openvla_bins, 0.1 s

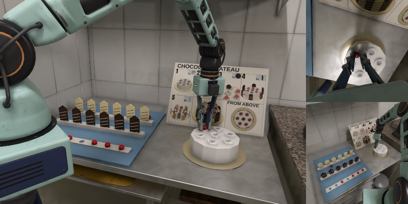R 194 82 857, -1 94 34, 98 -6 21, 19. Base. Camera 1251, 2 -94 -33

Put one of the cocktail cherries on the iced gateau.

128 128 128 128 128 128 62 128 128 128
